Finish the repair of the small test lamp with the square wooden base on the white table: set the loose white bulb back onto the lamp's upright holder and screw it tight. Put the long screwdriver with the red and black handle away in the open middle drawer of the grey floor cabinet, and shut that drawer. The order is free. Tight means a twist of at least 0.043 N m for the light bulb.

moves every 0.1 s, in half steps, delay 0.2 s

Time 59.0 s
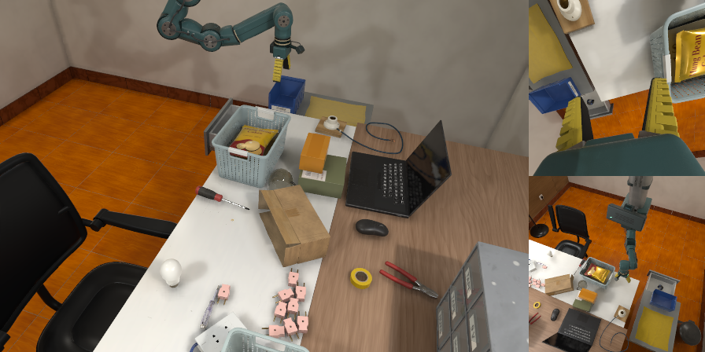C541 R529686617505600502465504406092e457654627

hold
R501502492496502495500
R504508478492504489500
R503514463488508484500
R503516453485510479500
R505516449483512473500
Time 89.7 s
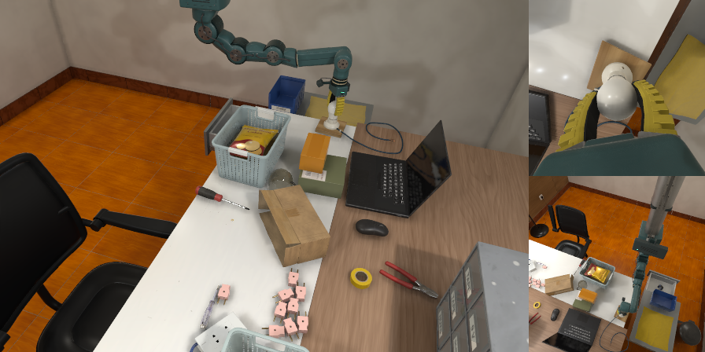C541 R591728623500600500477500597054e522677651

R502508499500604500500
R500508500500604500500
R500508500501604502500
R500508500501604502500
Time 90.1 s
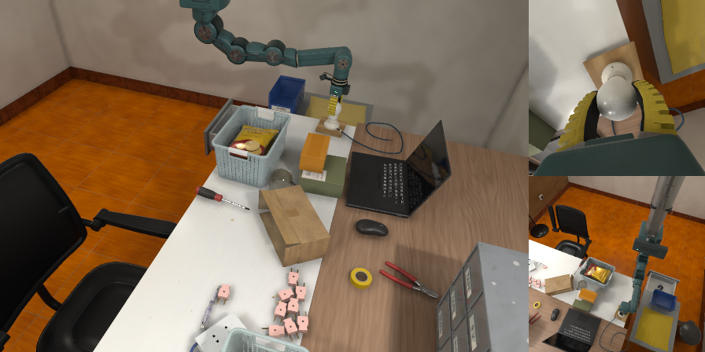C541 R591728623500600500552500585054e522677651

R500506500500604500500
R499508498500604500500
R499508498500604500500
R499508498500604500500
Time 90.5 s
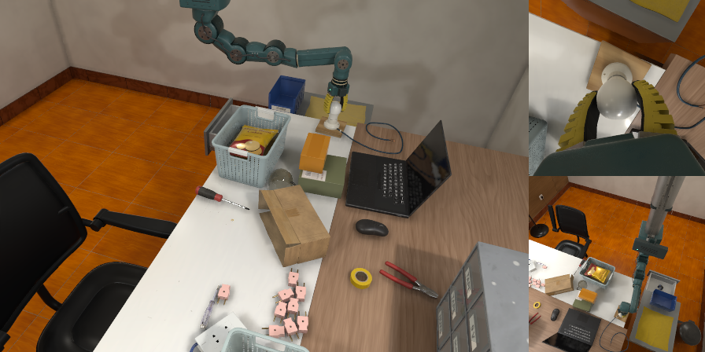C541 R591728623500600500597500524054e522677651

R499508498500604500500
R499508498501604502500
R499508498501596502500
R499508498500578500500
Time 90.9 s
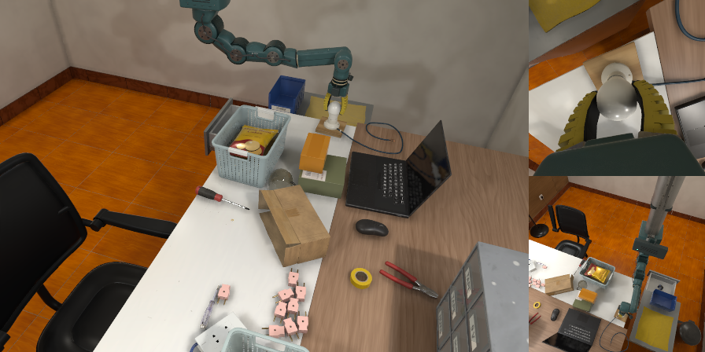C541 R591729623500600500586500449054e522677651

R497508500500558500500
R497508500501540502500
R497508500500528503500
R497510500498520501500
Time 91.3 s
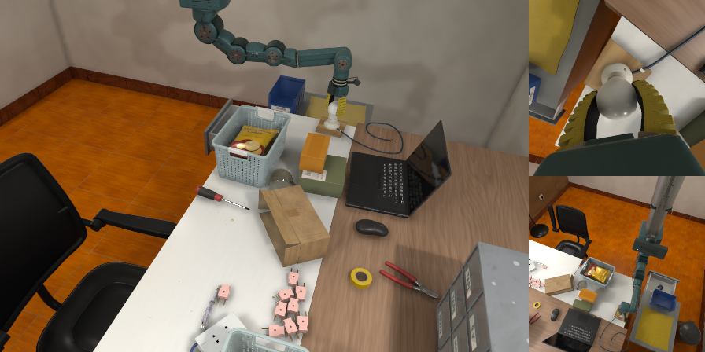C541 R591729623500600500548500412054e522677651

R497510500500516500500
R497510500501510502500
R497508500501508502500
hold
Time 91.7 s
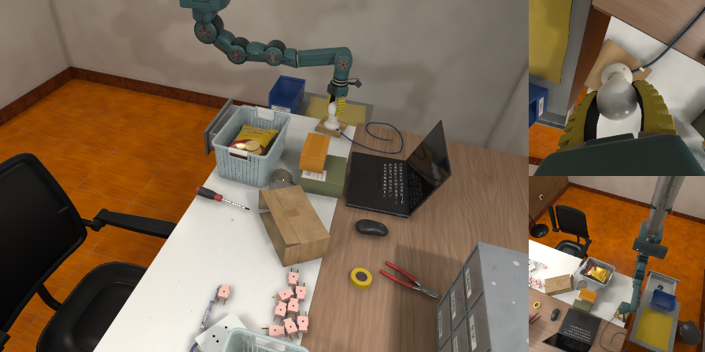C541 R591729623500600500536500407053e522677651

hold
R498500501500500500500
hold
hold
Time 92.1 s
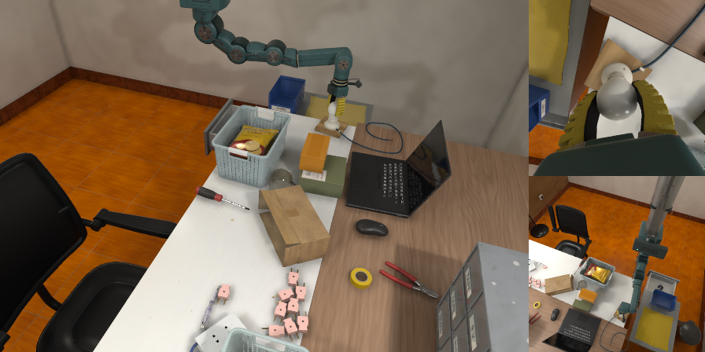C541 R592729623500600500535500406053e522677651

hold
R500500500500500500527
hold
hold
hold
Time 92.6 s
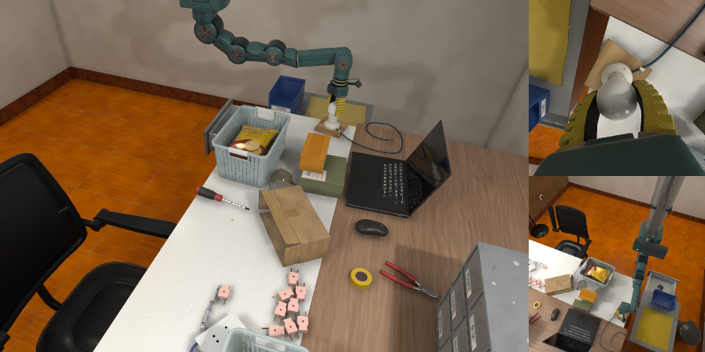C541 R591729623500600500534500406056e522677651

hold
hold
R498472501
R496440498
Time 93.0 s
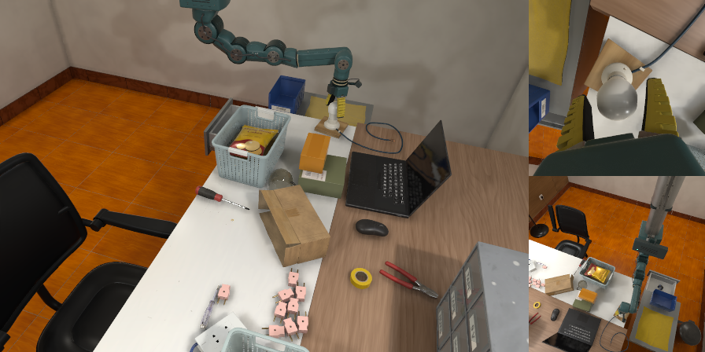C541 R591729623500600500534500406084e522677651

R489422491497500490500
R477424482495502479500
R461442477492502471500
R457456472490500465470
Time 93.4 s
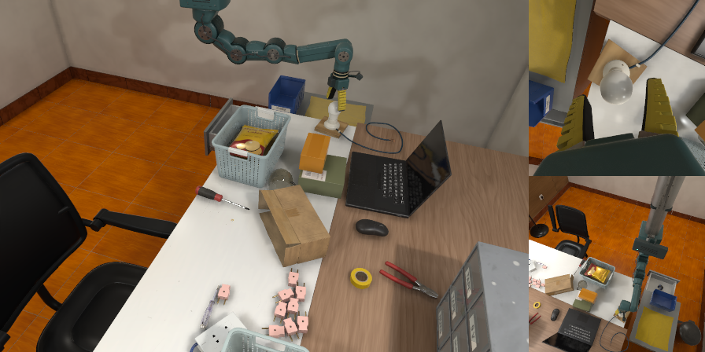C541 R591718622504600499534498406084e521676651

R450464462490502463500
R443466452490504463500
R434472439494510472500
R428478429501518482500
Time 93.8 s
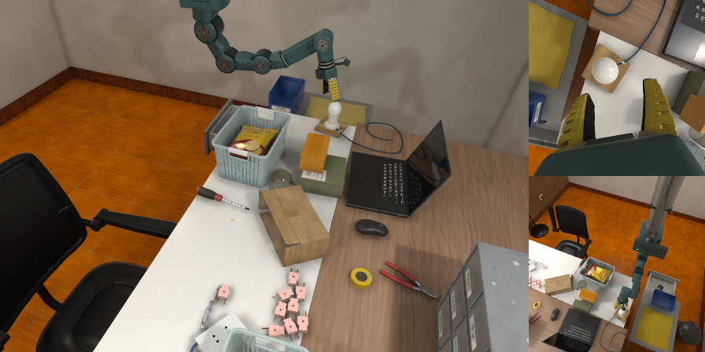C541 R581707616529595492531483406072e508689650

R427484420506522488500
R424488417506522491500
R424488417506522491500
R424488419507522490500
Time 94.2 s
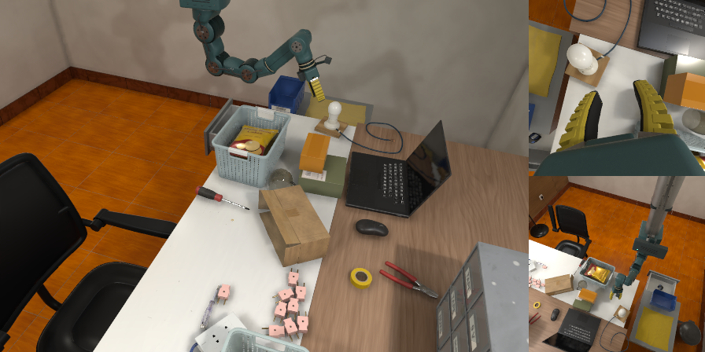C541 R566701602543589487516478404055e496697645

R422488420507522490500
R419488423505522489500
R419490426505522489500
R417490427503524488500
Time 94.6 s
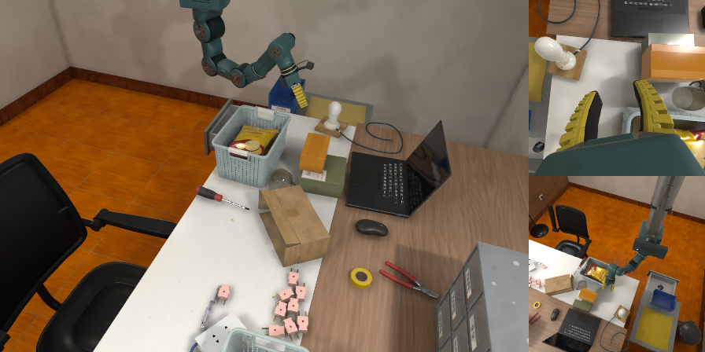C541 R549698584548586484499482402055e487699637

R414492429503524488500
R412492430502524489500
R412492433501524487500
R410492434502522486500
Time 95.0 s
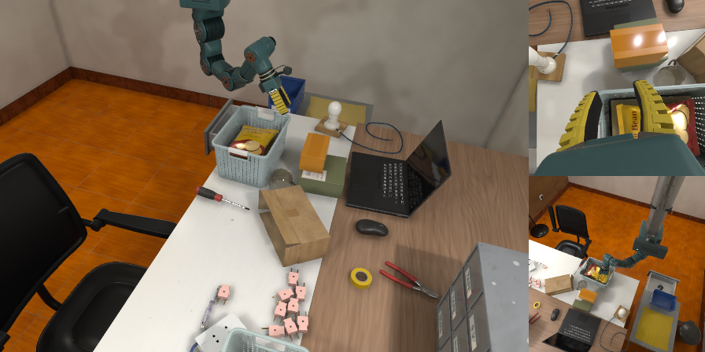C541 R531696568553582478480487403055e478700631

R407494437502522486500
R408494438501522487500
R406494442499524488500
R403496445499524488500
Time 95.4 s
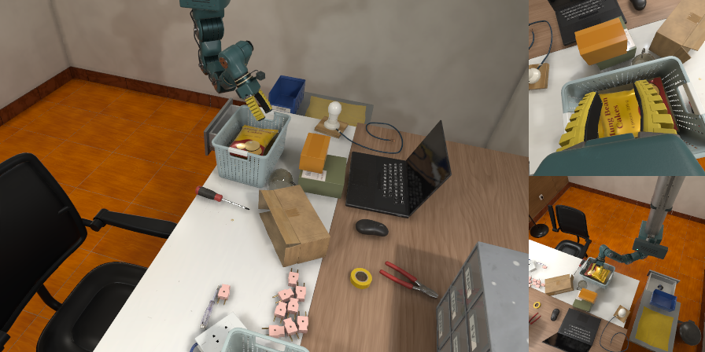C541 R511695553556577470463491408055e468701626

R401496446498522487500
R402496447496522488500
R404498449496522488500
R409498453498520487500
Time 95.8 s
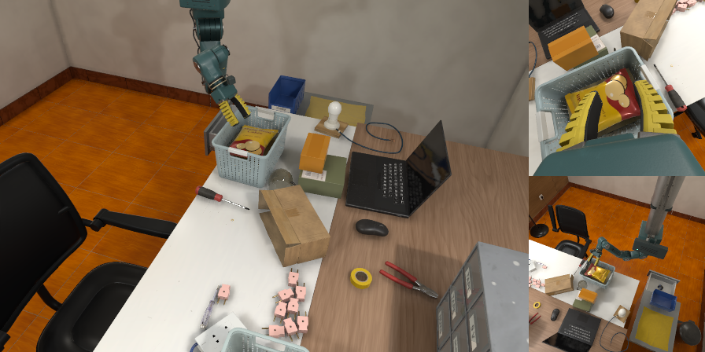C541 R490694541558571460447495415055e459701622

R427498461499516491500
R454498474498510494500
R479500488499506496500
Re499462523
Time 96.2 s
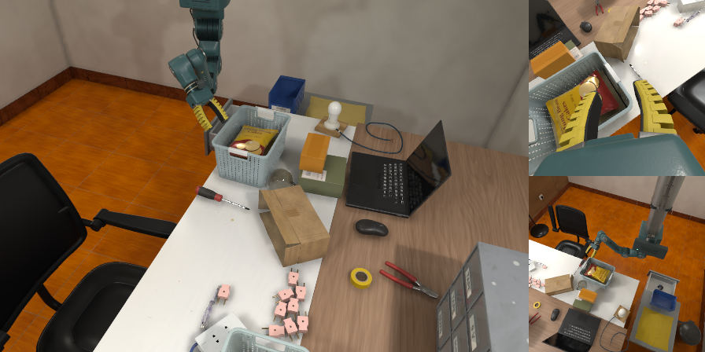C541 R471693531557566451435499424055e450700619

Re502462523
hold
hold
B499495500
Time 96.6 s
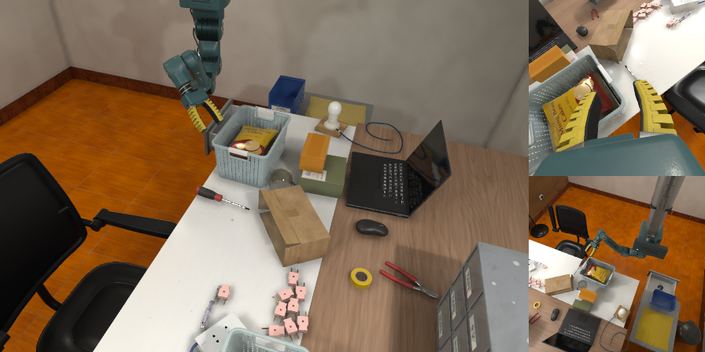C541 R468693530557564449433500425055e449700619

B497482500
R498498497 B496466500
B494455500
B493452500
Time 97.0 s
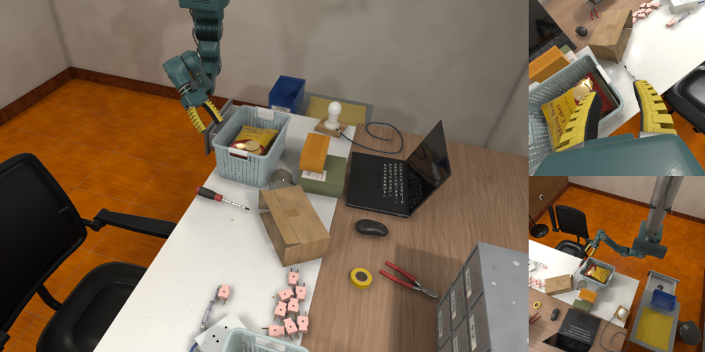C541 R467693528557564449433500426055e448700616

B494458500
B496471500
B499488500
hold
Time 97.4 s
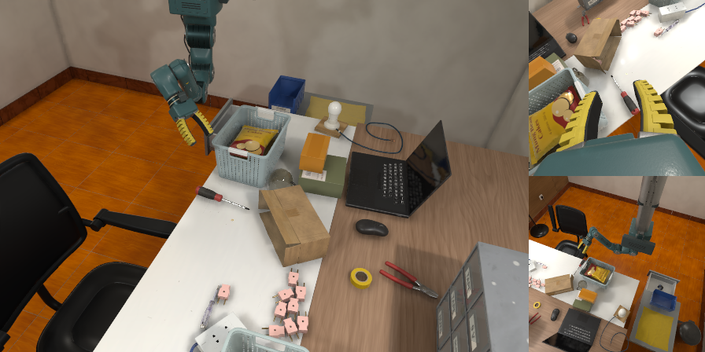C541 R461693508557564449433500426055e442700597

hold
hold
hold
hold
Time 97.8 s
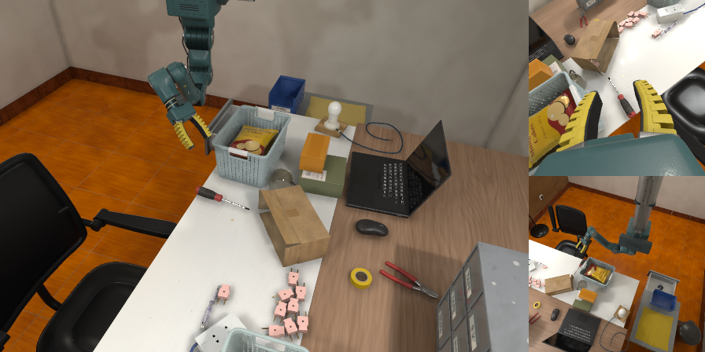C541 R461693505557564449433500425055e442700594

hold
hold
R498528501502492506500
R497560502503484515500
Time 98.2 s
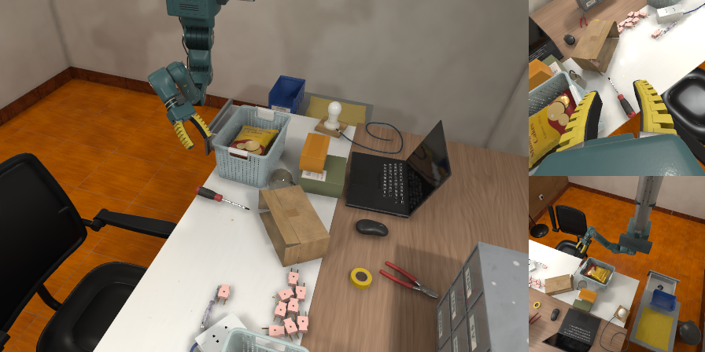C541 R461693505557564449433500426055e442700595

R495584504505478521500
R496594505506474522500
R496596505507472520500
R495590504506472518500
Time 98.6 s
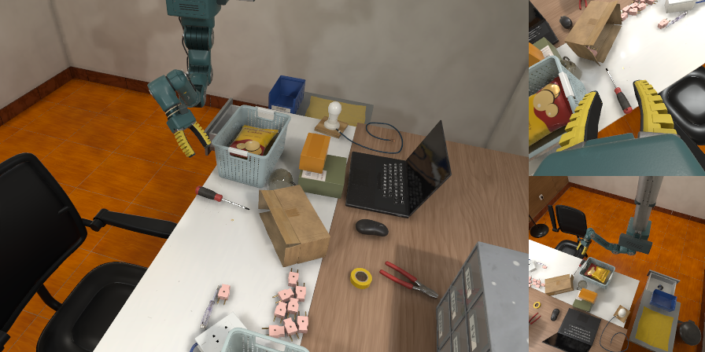C541 R460704506556571456442496419055e442702594

R497566502503480515500
R498540501503488510500
R498518501
hold
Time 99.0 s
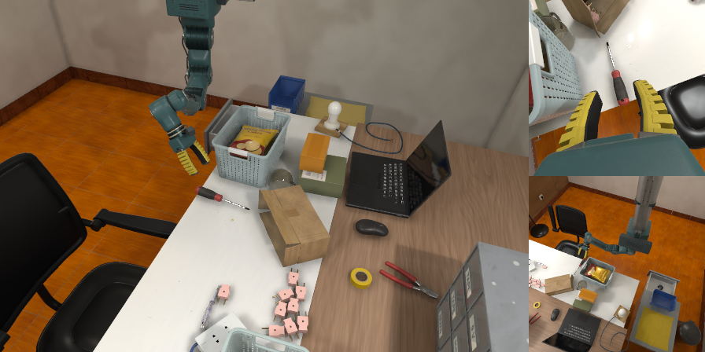C541 R459722506553579470459493409055e442704593

R500500500
hold
hold
hold
R511526495
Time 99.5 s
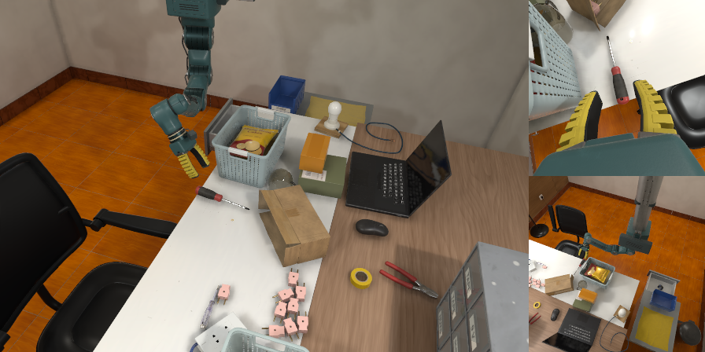C541 R459725507552581472461493408055e443705593

R521554487500498500500
R527570486
R527566483500498500500
R523558488
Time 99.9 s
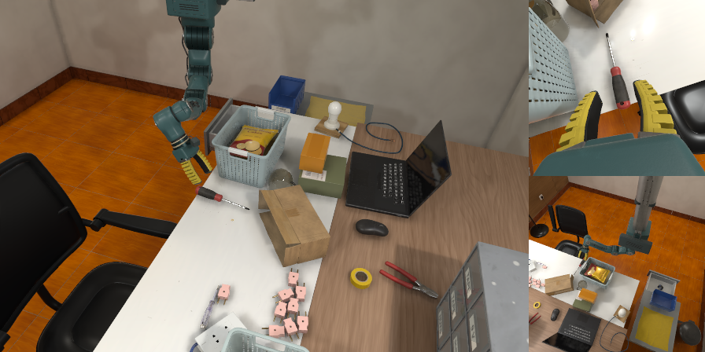C541 R462732505552581472462493408055e444706593

R522546489
R517538490
R514530492
R508516497
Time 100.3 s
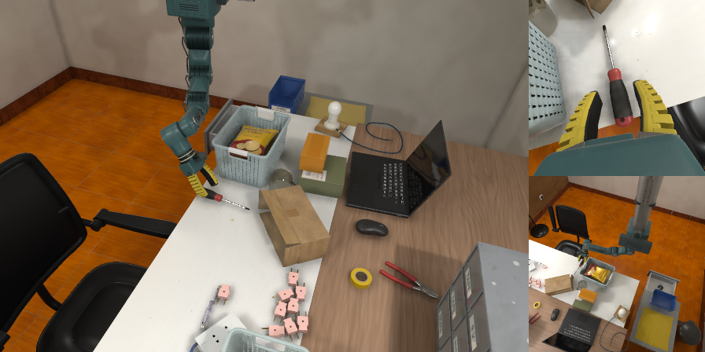C541 R467744502552581473463493407055e446708592

R502506499
hold
R500500500500500500460
R500498500500500500460
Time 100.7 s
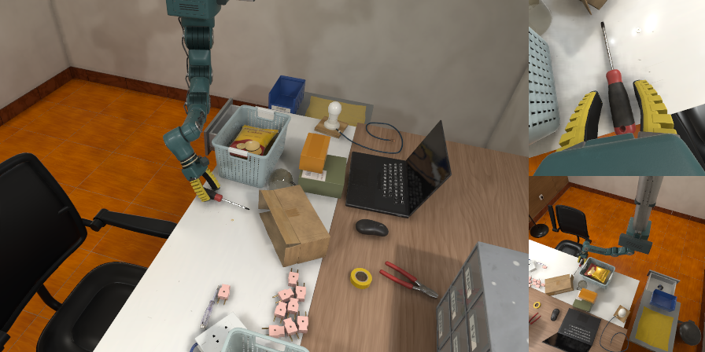C541 R468748501552581473463493407055e446709592

R500498500500500500460
hold
hold
hold
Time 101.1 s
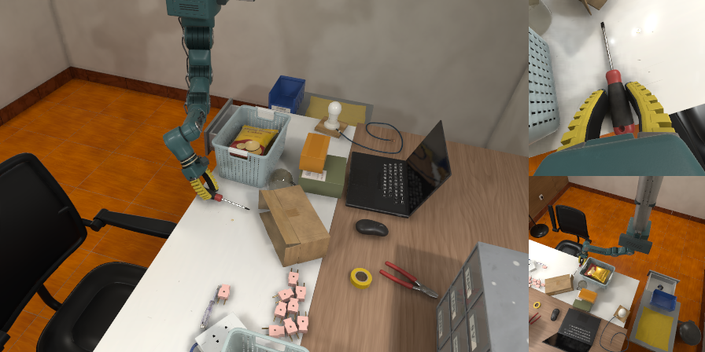C541 R468747501552581473463493408030e446709592

hold
hold
R498472501498500497500
R495438504496500491500
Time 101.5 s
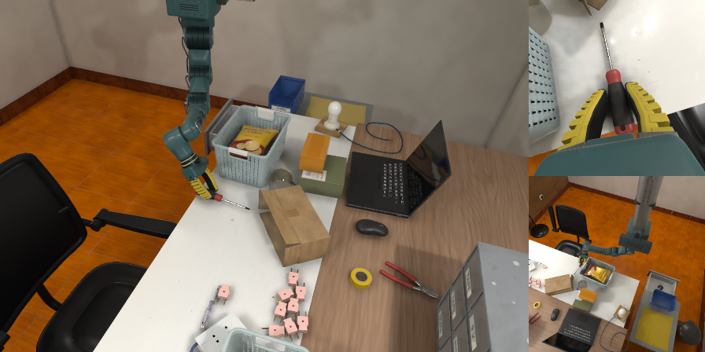C541 R468747501552581473463493408028e446709592

R489410505493500488500
R488398507492500486500
R486390505494500485500
R488390507494498485500
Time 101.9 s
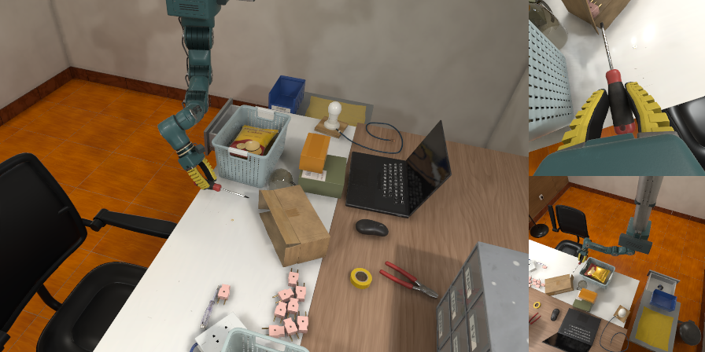C541 R467733502557576469462492408028e445708593

R489390508493498483500
R495394514494498485500
R517406530495494486500
R539422546495490489500
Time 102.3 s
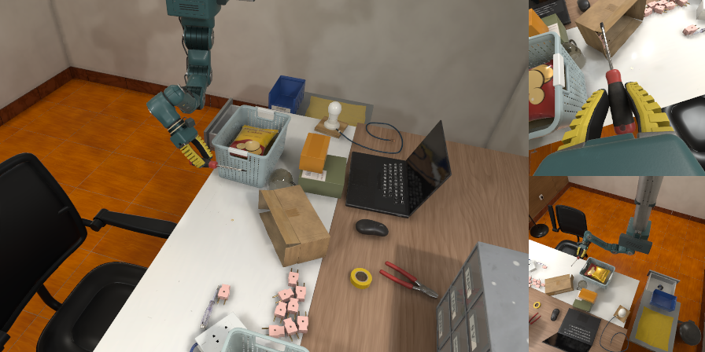C541 R464709504566567466461491408028e441702592

R563456563498486494500
R578482570500482497500
R585496572500480500500
R585500572500480500500
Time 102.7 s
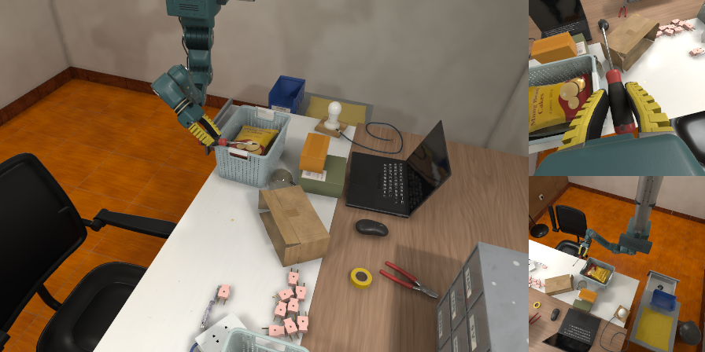C541 R474695515572562469468490406028e442701595

R585502572502480499500
R583504573502482499500
R581504577502482499500
R579502578502480499500
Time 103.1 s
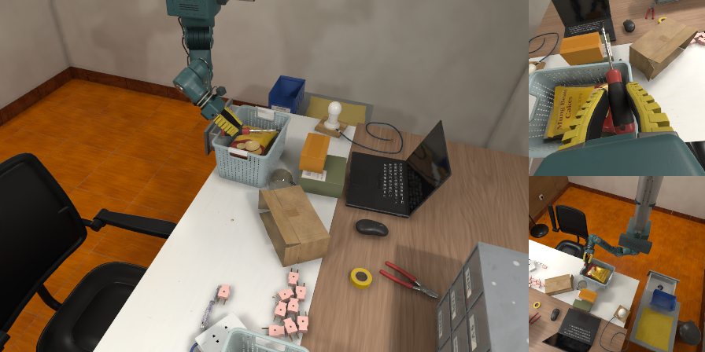C541 R492695530575562479481490402028e448704602

R576502581500480500500
R573502583500480500500
R570504585501478502500
R568502587501478502500
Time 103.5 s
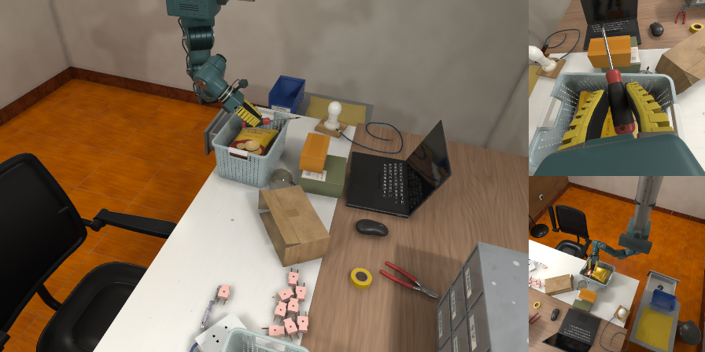C541 R509695548577562489494490401028e453707611

R566502588502478499500
R563504590502478499500
R561504591502478499500
R560502592500478497500
